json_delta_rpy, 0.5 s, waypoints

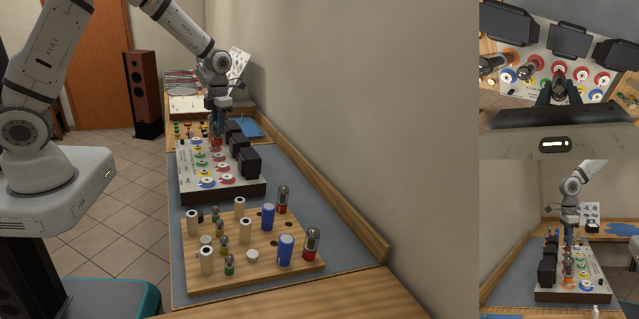R 512 258 177, 0 0 -100, 56 -83 0, 29. Base. Camera 589 -606 532, 0 88 -48, 100 2 3

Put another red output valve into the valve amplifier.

{"arm": {"position": {"x": 1.4, "y": 0.9, "z": -29.3}, "rotation": {"roll": 0.0, "pitch": 0.0, "yaw": -0.5}, "grip": 0.01}}
